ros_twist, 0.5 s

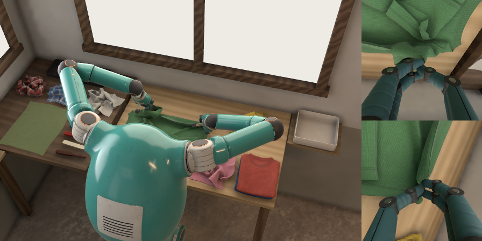R 504 -134 789, 53 33 -78, 67 42 62, 0, tips 0 -5 142, 12 8 145, -12 7 145. L 487 165 856, 41 1 -91, -1 100 1, 0, tips 0 -1 141, 12 -5 146, -12 0 144. Base. Camera -854 -470 2407, 63 21 -75, 30 -95 -2

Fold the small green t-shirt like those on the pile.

right_twist: {linear: {x: 0.000, y: 0.000, z: 0.000}, angular: {x: 0.00, y: 0.00, z: 0.00}}
right_gripper: {position: 0.000}
right_thumb: {thumb_x: 0.000, thumb_y: 0.000, thumb_z: 0.000}
right_index: {index_x: 0.000, index_y: 0.000, index_z: 0.000}
right_middle: {middle_x: 0.000, middle_y: 0.000, middle_z: 0.000}
left_twist: {linear: {x: -0.076, y: 0.001, z: -0.065}, angular: {x: 0.01, y: -0.16, z: 0.00}}
left_gripper: {position: 0.000}
left_thumb: {thumb_x: 0.000, thumb_y: 0.000, thumb_z: 0.000}
left_index: {index_x: 0.000, index_y: 0.000, index_z: 0.000}
left_middle: {middle_x: 0.000, middle_y: 0.000, middle_z: 0.000}
cmd_vel: {linear: {x: 0.000, y: 0.000}, angular: {z: 0.000}}
